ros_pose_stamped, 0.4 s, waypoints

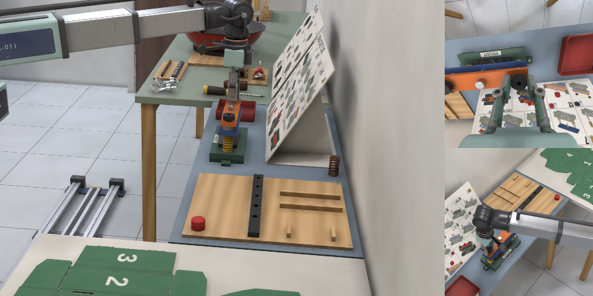R 742 349 932, 0 0 -100, 8 100 0, 31. Camera 813 -1337 1487, -5 92 -39, 100 7 4
pose: {position: {x: 0.7418, y: 0.3485, z: 0.9322}, orientation: {x: 0.041, y: 0.999, z: -0.002, w: 0.001}}
gripper: {position: 0.0308}

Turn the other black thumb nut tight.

pose: {position: {x: 0.7416, y: 0.3485, z: 0.9322}, orientation: {x: 0.137, y: 0.991, z: -0.002, w: 0.001}}
gripper: {position: 0.0219}
